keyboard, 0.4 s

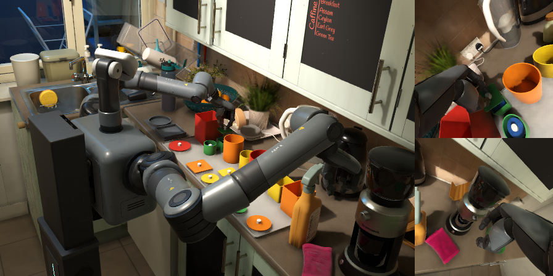R 352 611 938, 0 100 0, 100 0 4, 8, tips 17 29 123, 25 63 125, 6 44 75, -13 41 66. L 103 797 1699, -1 100 -1, -92 -1 -39, 0, tips 16 -35 123, 25 -59 124, 6 -45 64, -14 -43 57. Base. Camera 1826, 2 45 89, 100 -4 0

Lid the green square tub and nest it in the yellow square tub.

R> x1 L> d1 f30 w5 thumb 0 7 3 index 1 -7 3 middle 0 0 1 ring 0 0 1
